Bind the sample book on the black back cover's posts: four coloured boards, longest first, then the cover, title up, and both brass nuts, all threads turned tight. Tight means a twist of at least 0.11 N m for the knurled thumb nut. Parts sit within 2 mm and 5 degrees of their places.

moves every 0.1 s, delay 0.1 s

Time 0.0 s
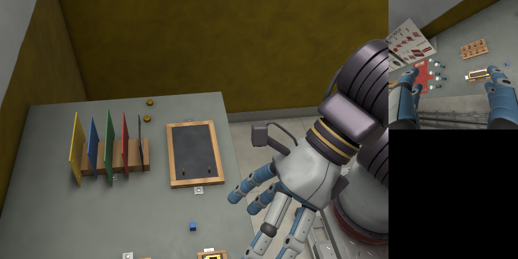C548 R525621306446576465501542591126t518426647i518574647m482574647r482426647e635547378

hold
B500496497
B500486490
B500473480
B500460471
B501450464
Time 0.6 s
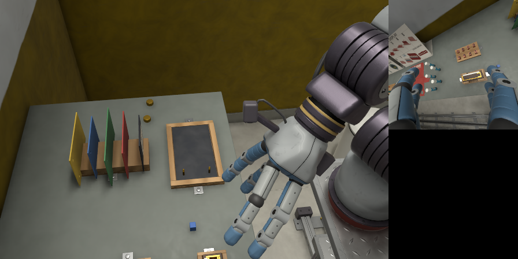C548 R521621319445576467505542590126t518426647i518574647m482574647r482426647e634547384

B503442458
B506438455
B507438454
B508442456
B510448460
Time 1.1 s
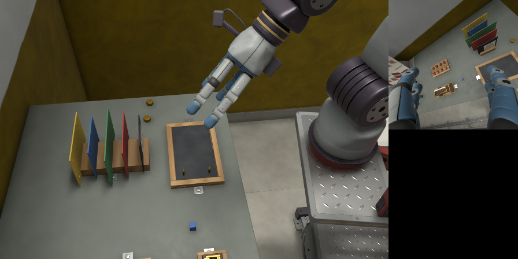C548 R511621370441576475518543589126t518426647i518574647m482574647r482426647e633547421

B510457467
B508467474
B505480483
B503492493
hold
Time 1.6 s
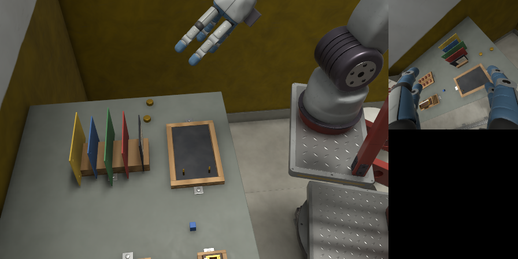C548 R506621411438576482528543586126t518426647i518574647m482574647r482426647e633547447

hold
hold
hold
hold
R497500500501498499500t500503500i500497500m500497500r500503500
R494501501502496497500t500507500i500493500m500493500r500507500
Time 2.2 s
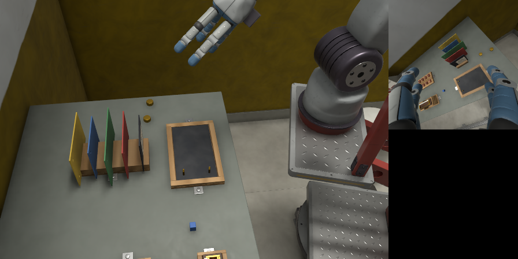C548 R506621411438576482528542586126t518426647i518574647m482574647r482426647e632547447

R490502501504494494500t500510500i500490500m500490500r500510500
R487503501505491492500t500510500i500490500m500490500r500510500
R482504502505488491500t500509500i500490500m500490500r500510500
R478505503505484489500t500507500i500490500m500490500r500510500
R474507502505481488500t500505500i500489500m500489500r500511500
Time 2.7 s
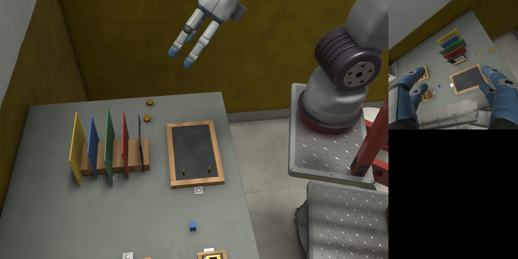C548 R500623411449584480519533592105t518439647i518560647m482560647r482440647e621544442

R472509502504478487500t500505500i500489500m500489500r500511500
R471511502501476488500t500506500i500489500m500489500r500511500
R470513503498475490500t500507500i500489500m500489500r500511500
R471514503495475492500t500508500i500489500m500489500r500511500
R471515503492475494500t500509500i500489500m500489500r500511500
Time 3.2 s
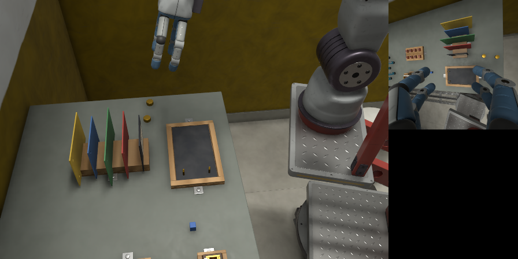C548 R486628412480593469487528595079t518449647i518544647m482544647r482456647e590542437

R471517504489476496500t500509500i500488500m500488500r500512500
R471518506487476498500t500509500i500488500m500488500r500512500
R472520507485477501500t500509500i500488500m500488500r500512500
R473521508483478504500t500509500i500488500m500488500r500512500
R474522510482480506500t500510500i500494500m500494500r500506500
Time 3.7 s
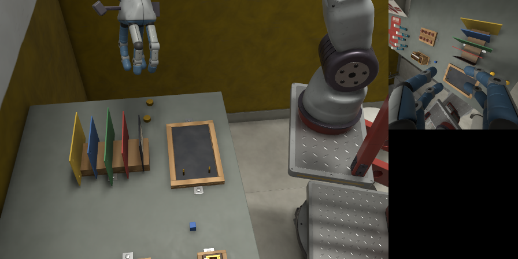C548 R472637414505585447450548573048t518463647i518527647m482527647r482473647e557550441

R475524511481482508500t500511499i500494499m500494499r500506499
R476525513481483510500t500511499
R477525515480484512500t500501499
R478526517480487513500t500507498i500486496m500486496r500514496
R480527518479488515500t500501500i500499500m500499500r500501500
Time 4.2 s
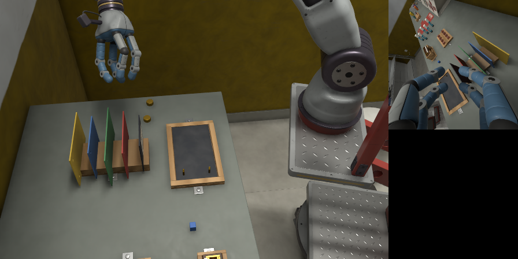C548 R459649419516564425424556532025t518477646i518518646m482518646r482482646e532566451

R482527520479490517500t500503501i500502501m500502501r500498501
R483528522480492518500t500502501
R486528523481494519500t500505499i500494498m500494498r500506498
R487529523481495519500t500514495i500479491m500479491r500521491
R490529521482496518500t500501500i500502500m500502500r500498500
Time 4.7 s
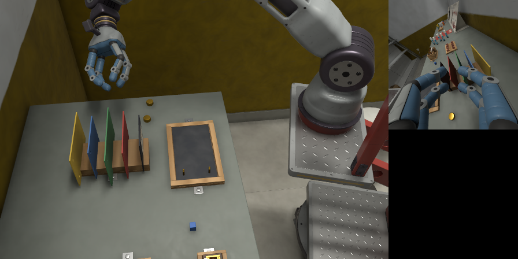C548 R449663429515536408407536499018t518481646i518516646m482516646r482484646e515588464

R492529516484497517500t500497502i500509503m500509503r500491503
R494528510487498515500
R496528504490499512500t500497501
R498525498493500508500
R499522494495500505500
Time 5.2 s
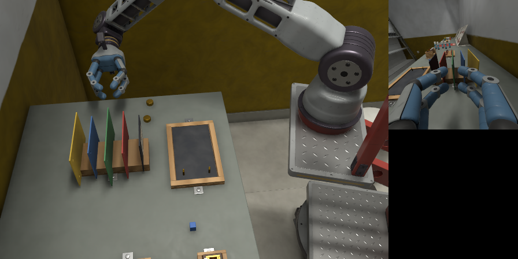C548 R445677436513514402401506487019t518482647i518517646m482517647r482483647e506610472

R500518491497500503500
R501515491
R501510492
R500507494
R500503497
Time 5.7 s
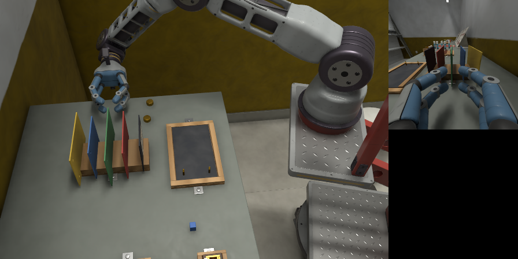C548 R445686432513510401401500487020t518482646i518518647m482518647r482482647e503617471

R500501499
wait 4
R500500499
hold
hold
hold
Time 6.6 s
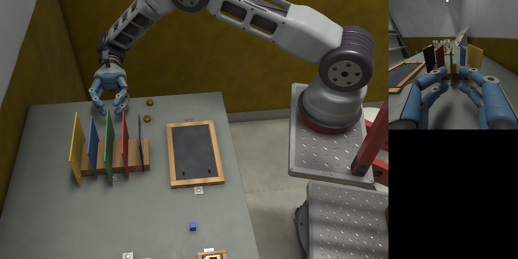C548 R445687431513510401401500487020t518482646i518518647m482518647r482482647e503617471

R501500497
R502501494
R503502488
R504502484500500499500
R504502482
R504502481
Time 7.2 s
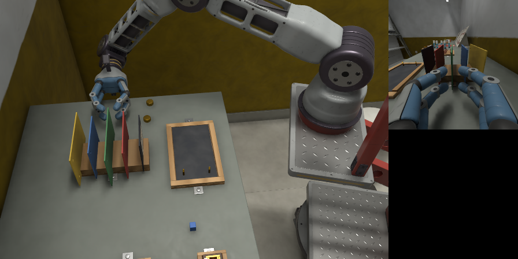C548 R446688427513510401401501487020t518482646i518518647m482518647r482482647e503615468

R503501482
R502501484t500501500i500498500m500498500r500502500
R502501489t500505500i500495500m500495500r500505500
R501500493
R500500497t500505500i500495500m500495500r500505500
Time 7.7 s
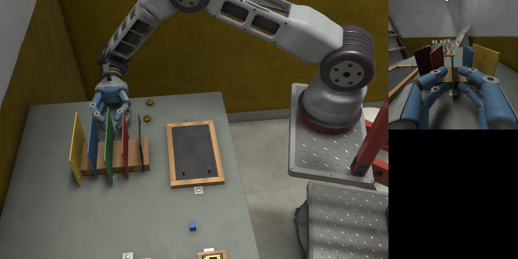C548 R448688418513510401401501487017t518483646i518516647m482516647r482484647e502613464

Rt500505500i500495500m500495500r500505500
Rt500505500i500495500m500495500r500505500
Rt500505500i500495500m500495500r500505500
Rt500505500i500495500m500495500r500505500
Rt500503500i500499500m500497500r500503500
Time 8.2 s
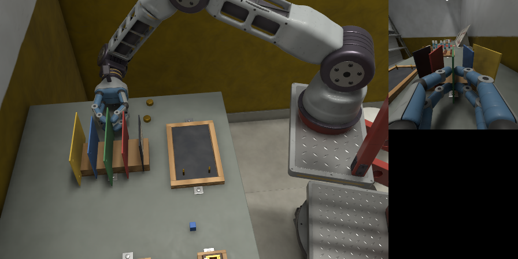C548 R448688417513510401401501487003t518491646i518510647m482510647r482490647e502613463

Rt500511494i500483491m500483491r500517491
Rt500521487i500468479m500469479r500531479
Rt500528480i500459468m500460468r500540468
Rt500527482i500460470m500461470r500539470
R500499500m500462471r500538471
R500496500t500526483
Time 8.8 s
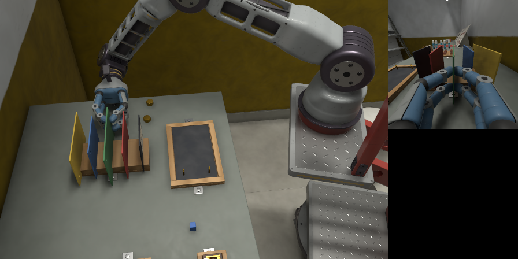C548 R448688417513510401401501487000t518495645i518507646m482506646r482494646e502613463

R500492500
R500483500
R501473500
R501463500
R501456500500500498500
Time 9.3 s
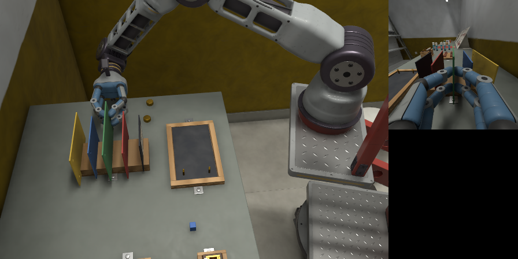C548 R448681417513510401401501487000t518495645i518507646m482506646r482494646e504607463

R505455500501500495500
R511459501501500490500
R518468501501500483500
R525478501502500476500
R531488502503500471500
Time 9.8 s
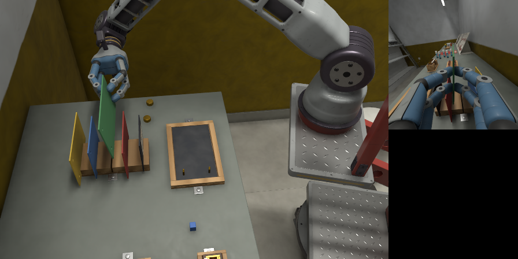C548 R453660418514510401402516488000t518495645i518507646m482506646r482494646e513591461

R535496502504500468500
R537504502506501466500
R537509502508503466500
R538516502510504468500
R539521502512504468500
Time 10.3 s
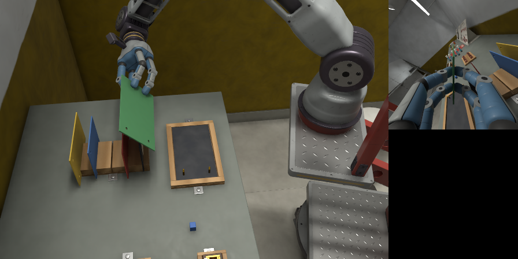C548 R471659419516511402428569496000t518495645i518507646m482506646r482494646e521580462

R539523502513504468500
R538523502513504469500
R535524502511503472500
R532524502510502476500
R526522501508502482500
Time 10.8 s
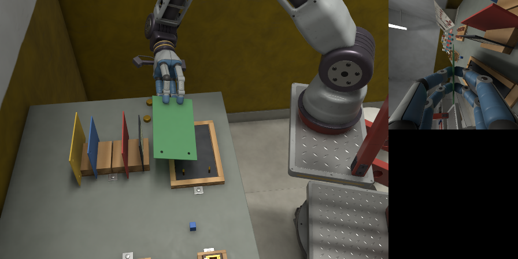C548 R492671420519524405477595519000t518495645i518507646m482506646r482494646e526575464

R519518501505502488500
R512514501
R506508501
R502504500501499500500
hold
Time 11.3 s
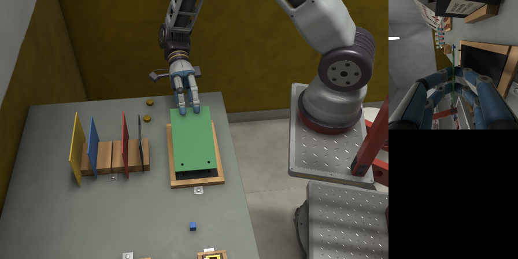C548 R501680421521527406496596527000t518495645i518507646m482506646r482494646e525577466

hold
hold
R500502501
R500504501
R500506501
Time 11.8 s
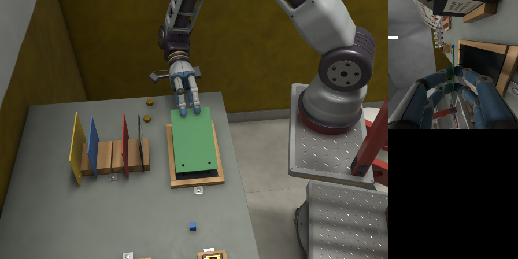C548 R501681421522528407496596528000t518495645i518507646m482506646r482494646e525577466

R500507501
R500507501
R500507501
R500508500
R500508500
